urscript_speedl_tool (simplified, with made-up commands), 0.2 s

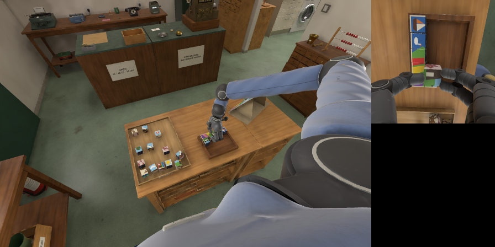R 182 856 601, 0 100 1, 35 1 -94, 32, tips 0 -29 159, 15 25 161, -15 25 161. Base. Head -28 50. Camera 958, 0 77 64, 100 0 0

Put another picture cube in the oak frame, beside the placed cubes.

speedl(in_tool([0.010, 0.004, 0.008, 0.00, 0.00, -0.05]), a=5)
rq_move(227)
set_thumb([0.000, 0.000, 0.000])
set_index([0.000, 0.000, 0.000])
set_middle([0.000, 0.000, 0.000])
set_base([0.000, 0.000, 0.00])
set_head([0.00, 0.00])
